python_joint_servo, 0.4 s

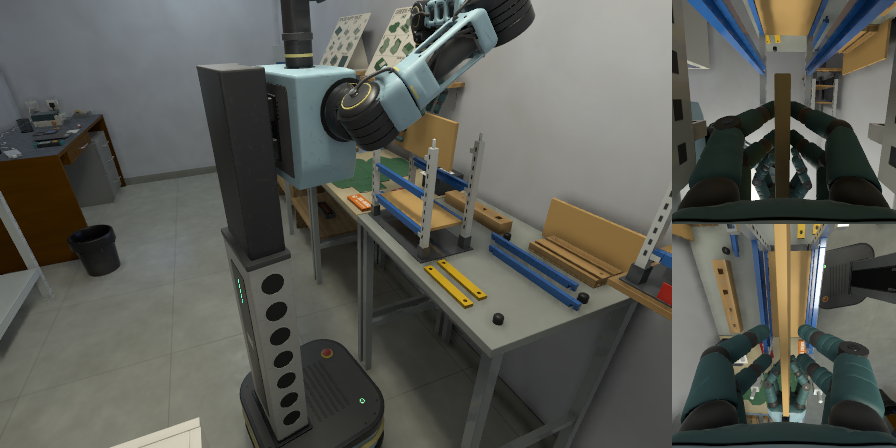R joints 129 21 -102 99 -58 88 83, 411 -27 1166, 6 -1 -100, -98 18 -6, 28, tips 19 -22 131, 19 22 131, -19 22 131, -19 -22 131. L joints 60 58 -64 105 -41 61 17, 427 67 1078, -17 -92 -35, 98 -18 -1, 2, tips 18 9 130, 19 -10 131, -19 -9 130, -19 9 130. Torso joints 731. Base. Camera -312 -763 1350, 44 76 -47, 86 -52 -3
right.servo_j([2.245, 0.372, -1.784, 1.721, -1.013, 1.531, 1.455])
right.gripper.move(0.028)
right.move_thumb(0.019, -0.022, 0.131)
right.move_index(0.019, 0.022, 0.131)
right.move_middle(-0.019, 0.022, 0.131)
right.move_ring(-0.019, -0.022, 0.131)
left.servo_j([1.042, 1.014, -1.118, 1.833, -0.711, 1.072, 0.289])
left.gripper.move(0.002)
left.move_thumb(0.018, 0.009, 0.130)
left.move_index(0.019, -0.010, 0.131)
left.move_middle(-0.019, -0.009, 0.130)
left.move_ring(-0.019, 0.009, 0.130)
torso.move(0.731)
base.move(0.000, 0.000, 0.000)

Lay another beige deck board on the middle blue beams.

right.servo_j([2.313, 0.638, -1.764, 1.869, -0.998, 1.640, 1.375])
right.move_thumb(0.019, -0.023, 0.131)
right.move_index(0.019, 0.023, 0.131)
left.servo_j([0.966, 1.042, -1.087, 1.876, -0.735, 0.981, 0.112])
left.gripper.move(0.000)
left.move_thumb(0.018, -0.022, 0.107)
left.move_index(0.019, 0.034, 0.091)
left.move_middle(-0.019, 0.033, 0.092)
left.move_ring(-0.019, -0.033, 0.092)
